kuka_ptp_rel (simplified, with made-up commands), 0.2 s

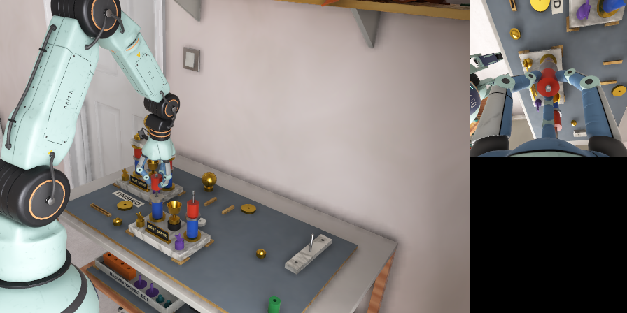R joints -9 16 119 10 36 38, 399 93 173, 2 13 -99, 79 -61 -6, 27, tips 0 -21 146, 18 10 146, -19 11 147. Torso joints 278. Base. Camera -351 -727 754, 74 53 -41, 60 -80 6

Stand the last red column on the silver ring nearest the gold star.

PTP_REL {A1 0.07, A2 2.37, A3 0.55, A4 0.83, A5 -2.86, A6 -1.05}
GRIP(12.0)
